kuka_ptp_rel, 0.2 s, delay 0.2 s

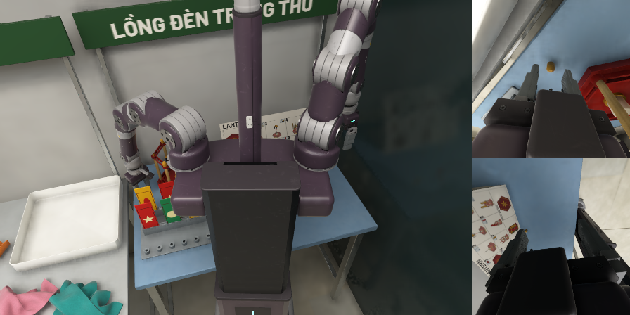R joints 32 15 13 141 1 11 35, 260 -310 379, 0 0 -100, -93 -38 0, 94. L joints 50 90 20 52 1 19 -1, 324 506 27, 0 -1 -100, 77 -64 0, 44. Torso joints 961. Base. Camera -637 -10 1140, 72 6 -69, 4 -100 -5

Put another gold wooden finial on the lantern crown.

L: PTP_REL {A1 -0.11, A2 0.86, A3 -0.25, A4 -0.70, A5 -0.01, A6 0.08, A7 0.12}
